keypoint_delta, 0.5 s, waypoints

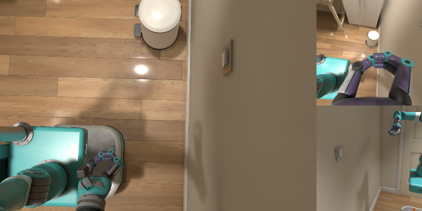R -141 705 -46, 2 61 79, 98 -15 9, 0, tips 0 23 104, 10 13 101, -10 13 101. Camera 1925, 0 100 9, 100 0 0

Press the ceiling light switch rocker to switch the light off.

R520495582563508486562509471t500481515i500500493m500500493
